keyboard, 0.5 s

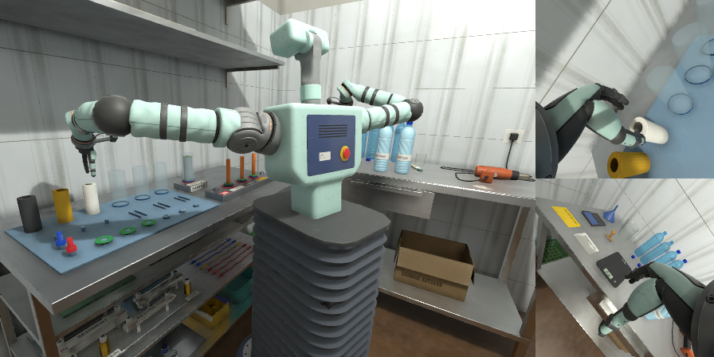R 384 78 1341, 0 100 1, 37 -1 93, 81, tips 13 -10 103, 18 89 104, 3 90 105. L -613 232 876, 1 100 0, 67 0 -74, 56, tips 13 -4 105, 20 -73 106, 6 -74 106. Base. Camera 393, 1 26 97, 100 -3 0

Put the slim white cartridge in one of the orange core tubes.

L> a8 f16 s6 q1 x1
